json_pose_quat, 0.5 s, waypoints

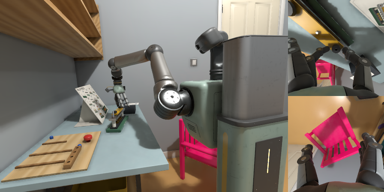R 486 -430 133, 0 0 -100, 0 100 0, 126, tips 0 -75 145, 23 74 147, 0 74 147, -23 74 147. L 540 401 124, -1 0 -100, 94 34 -1, 33, tips 0 26 145, 23 -98 133, 0 -25 147, -23 -94 137. Base. Camera -491 492 338, 95 -26 -15, -27 -96 -6
{"right": {"position": [0.486, -0.430, 0.133], "rotation": [0.001, 0.000, -1.000, -0.001], "gripper": 0.126, "thumb": [0.000, -0.075, 0.145], "index": [0.023, 0.074, 0.147], "middle": [0.000, 0.074, 0.147], "ring": [-0.023, 0.074, 0.147]}, "left": {"position": [0.540, 0.401, 0.124], "rotation": [0.003, -0.575, -0.818, 0.002], "gripper": 0.033, "thumb": [0.000, 0.026, 0.145], "index": [0.023, -0.098, 0.133], "middle": [0.000, -0.025, 0.147], "ring": [-0.023, -0.094, 0.137]}, "base": [0.000, 0.000, 0.000]}

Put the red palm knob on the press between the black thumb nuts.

{"right": {"position": [0.485, -0.430, 0.134]}, "left": {"position": [0.480, 0.444, 0.155], "rotation": [-0.001, -0.492, -0.871, 0.001], "gripper": 0.049, "thumb": [0.000, 0.034, 0.145], "index": [0.023, -0.103, 0.128], "middle": [0.000, -0.033, 0.147], "ring": [-0.023, -0.100, 0.132]}}
